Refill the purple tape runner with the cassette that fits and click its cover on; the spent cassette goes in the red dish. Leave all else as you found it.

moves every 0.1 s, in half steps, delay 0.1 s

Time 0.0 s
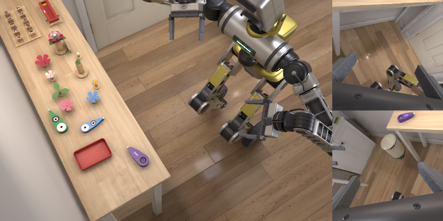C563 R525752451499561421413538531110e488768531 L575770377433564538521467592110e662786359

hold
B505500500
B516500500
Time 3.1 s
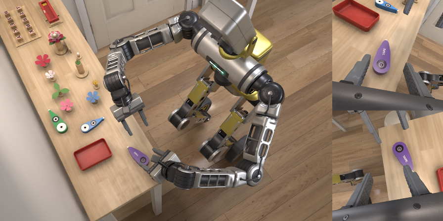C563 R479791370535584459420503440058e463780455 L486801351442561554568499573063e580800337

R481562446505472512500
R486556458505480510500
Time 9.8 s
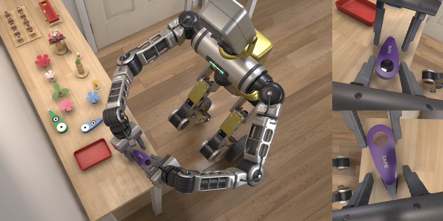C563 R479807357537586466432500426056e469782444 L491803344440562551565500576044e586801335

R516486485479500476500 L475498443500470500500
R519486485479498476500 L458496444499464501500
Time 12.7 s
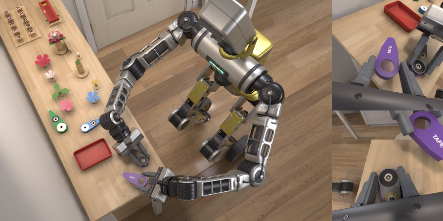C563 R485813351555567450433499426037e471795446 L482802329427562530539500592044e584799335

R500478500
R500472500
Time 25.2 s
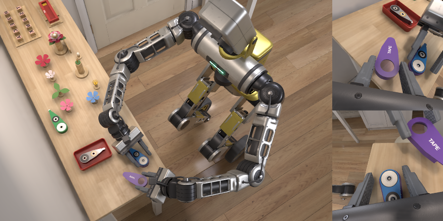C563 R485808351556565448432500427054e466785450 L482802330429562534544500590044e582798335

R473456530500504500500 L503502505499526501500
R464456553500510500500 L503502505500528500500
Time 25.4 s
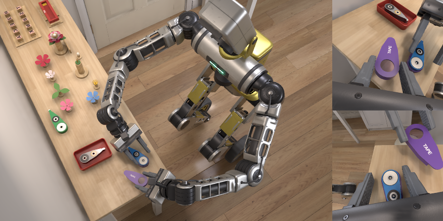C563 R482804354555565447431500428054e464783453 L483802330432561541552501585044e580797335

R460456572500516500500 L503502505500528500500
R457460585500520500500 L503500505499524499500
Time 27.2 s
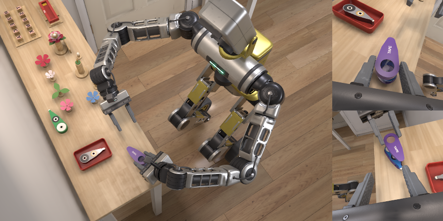C563 R470792379542564436416500445054e457781482 L482805354441561554567500574044e577802339

L501522508
L501520499
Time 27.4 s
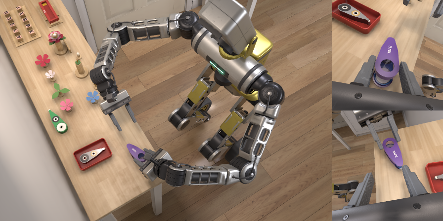C563 R470792379542564436416500445054e457781482 L482807355441561554567500574044e578804340

L500514497
L503508497
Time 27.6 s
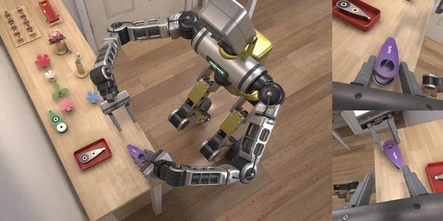C563 R470792379542564436416500445054e457781482 L482808355441561554567500574044e578804340

L504506496
L505504494
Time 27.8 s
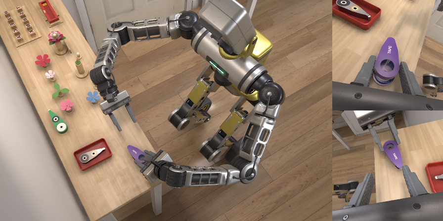C563 R470792379542564436416500445054e457781482 L482809354441561554567500574044e579805340

L505502494
L505502494
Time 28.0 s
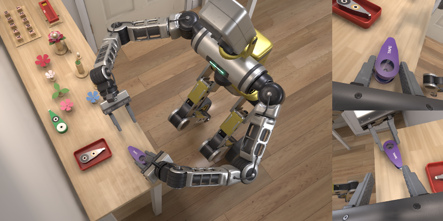C563 R470792379542564436416500445054e457781482 L483810354441561554567500574044e579805339

L507502495
L504506498
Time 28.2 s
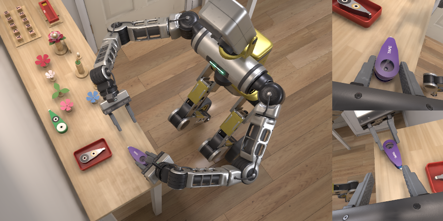C563 R470792379542564436416500445054e457781482 L483810353441561554567500574044e580805339

L501508499
L500510500
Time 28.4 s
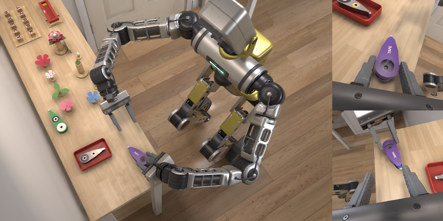C563 R470792379542564436416500445054e457781482 L483811353441561554567500574044e580805339

L500512500500498500500
hold
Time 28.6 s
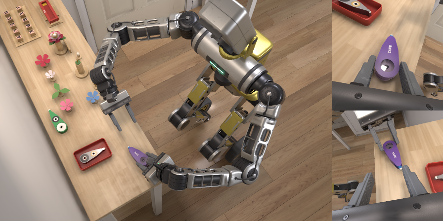C563 R470792379542564436416500445054e457781482 L483812353441560554567500574044e581806340

hold
hold
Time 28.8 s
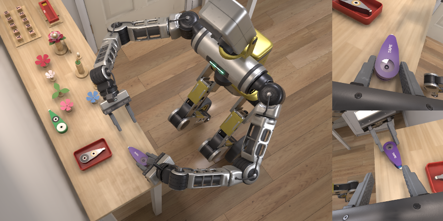C563 R470792379542564436416500445054e457781482 L483812353441560553567500574044e581806340

L500506500
L500510500
L500514500
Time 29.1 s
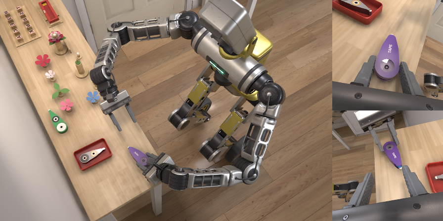C563 R470792379542564436416500445054e457781482 L483813353441560553567500574044e581807340

L500516500
L500520500
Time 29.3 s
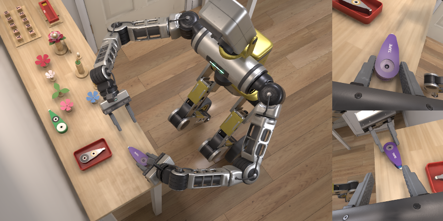C563 R470792379542564436416500445054e457781482 L483813353440560554567500574044e581807340

L500524500
L500528500
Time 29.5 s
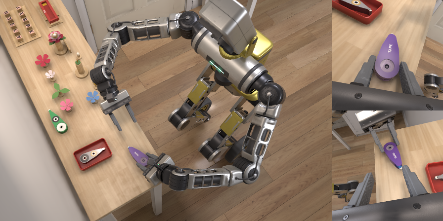C563 R470792380542564436416500445054e457781482 L483813353440559554567500574044e582807340

L500530500
L499530499
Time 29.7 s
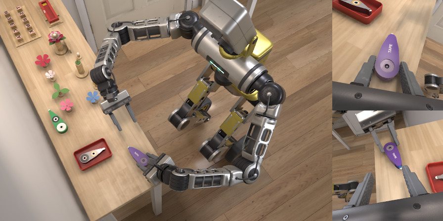C563 R470792380542564436416500445054e457781482 L484813353440559554567500574044e582807340

R499502499
hold
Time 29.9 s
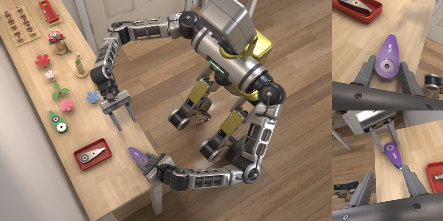C563 R470792380542564436416500445054e457781482 L483813353440558554567500574044e582807340

hold
L500522500
L500514500
L500506500
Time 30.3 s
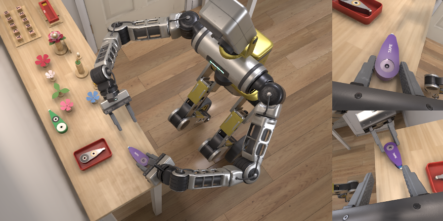C563 R470792380542564436416500445054e457781482 L483813353440559554567500574044e582807340

L500500500498500496500
L500496500
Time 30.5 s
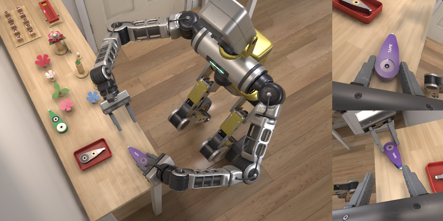C563 R470792380542564436416500445054e457781482 L483813353440560554567500574044e581807340

L500490500
L500486500
